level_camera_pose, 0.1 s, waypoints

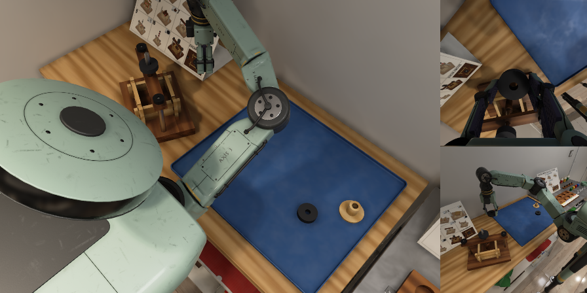R -32 803 877, 1 100 0, 8 0 -100, 56. Base. Camera 1046, 2 82 57, 100 -2 0
R492701469501600500508500400056 B500500500

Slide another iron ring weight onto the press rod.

R470687470501600501509500400043
